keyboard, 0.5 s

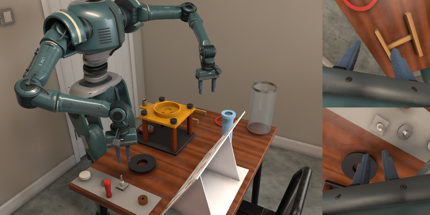R -169 708 910, 0 100 1, -98 0 -17, 23. L 212 667 1402, 0 100 0, -96 1 -29, 58. Base. Camera 818, -2 47 88, 100 4 0

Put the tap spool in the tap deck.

R> a9 f17 s33 q2
